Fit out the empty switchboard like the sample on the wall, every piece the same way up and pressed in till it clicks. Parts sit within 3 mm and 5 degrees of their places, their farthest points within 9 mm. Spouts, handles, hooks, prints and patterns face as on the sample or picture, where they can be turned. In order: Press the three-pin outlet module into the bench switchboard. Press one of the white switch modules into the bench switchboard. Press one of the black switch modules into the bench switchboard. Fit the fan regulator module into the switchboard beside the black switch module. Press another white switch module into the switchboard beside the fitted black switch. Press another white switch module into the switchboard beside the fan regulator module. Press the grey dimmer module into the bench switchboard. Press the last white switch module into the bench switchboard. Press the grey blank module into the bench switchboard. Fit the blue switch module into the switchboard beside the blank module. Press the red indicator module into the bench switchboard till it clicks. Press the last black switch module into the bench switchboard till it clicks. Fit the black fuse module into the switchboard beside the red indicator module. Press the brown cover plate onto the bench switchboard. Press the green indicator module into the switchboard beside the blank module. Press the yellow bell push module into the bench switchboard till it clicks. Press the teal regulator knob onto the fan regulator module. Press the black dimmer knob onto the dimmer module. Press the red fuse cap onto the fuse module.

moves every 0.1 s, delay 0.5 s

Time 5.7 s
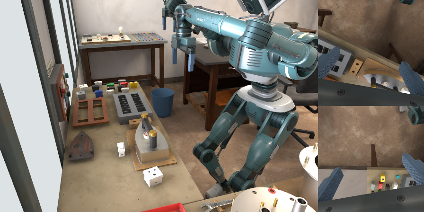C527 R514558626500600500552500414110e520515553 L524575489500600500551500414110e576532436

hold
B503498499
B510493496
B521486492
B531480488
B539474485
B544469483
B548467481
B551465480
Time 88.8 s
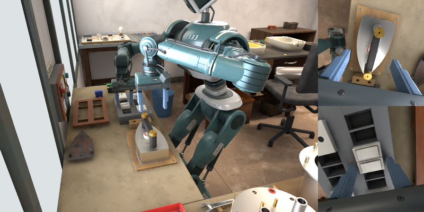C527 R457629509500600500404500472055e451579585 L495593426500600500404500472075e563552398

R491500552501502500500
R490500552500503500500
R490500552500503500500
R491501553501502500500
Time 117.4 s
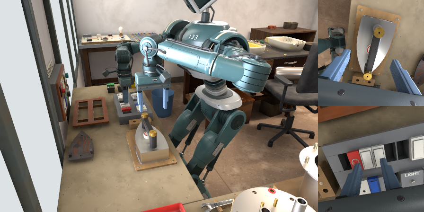C527 R458623507500600500471500596036e451577582 L495593426500600500404500472075e563551398

R488501553
R488502555
R488502554
R489502550501499500500
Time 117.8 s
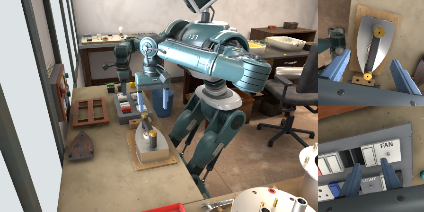C527 R453623531500600499470501595036e454576606 L495593426500600500404500472075e563551398

R490502544
R493502529
R496501516
R499500506
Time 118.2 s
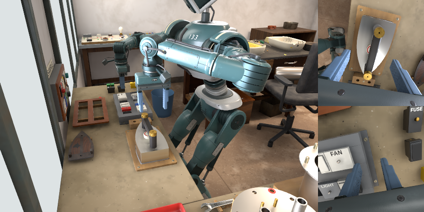C527 R448623552499600500470500595036e465571628 L495593426500600500404500472075e563551398

R500500501
R500500500
hold
R500501500
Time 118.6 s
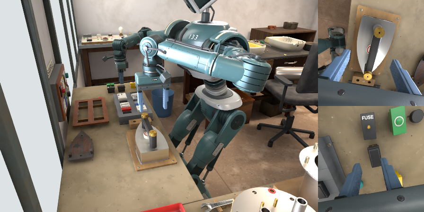C527 R443624573500600500469500595036e477567640 L495593426500600500404500472075e563551398

R500504500
R500508500
R500511499
R499513499
R499512500
R500511500
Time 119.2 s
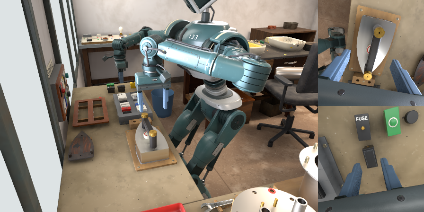C527 R442624575499600500469500595036e478566641 L495593426500600500404500472075e563551398

R500507500
R500503500
hold
hold
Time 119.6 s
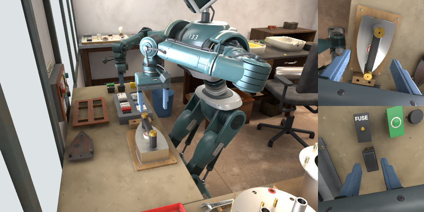C527 R442628574500600500469500595036e477567641 L495593426500600500404500472075e563551398

R500500500500501500479
hold
hold
hold
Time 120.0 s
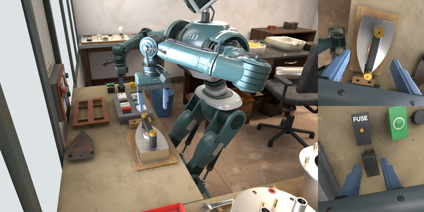C527 R442632574500600500469500595036e477568641 L495593426500600500404500472075e563551398

hold
hold
R500496500
R500490498
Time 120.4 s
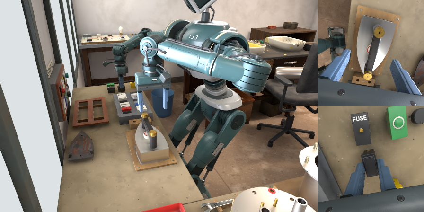C527 R442632574500600500470500595024e477568641 L495593426500600500404500472075e563551398

R502479492
R504469484
R506467472e481497484
R508471461e473499475
R508481455
R508492453
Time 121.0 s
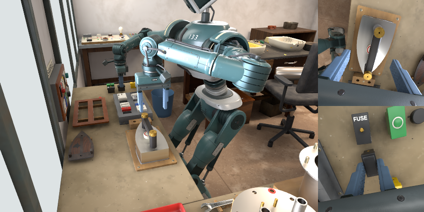C527 R442630574499600500470500595023e477568641 L495593426500600500404500472075e563551398

R509499453499501500500
R510503453499501500500
R509505453
R509505454
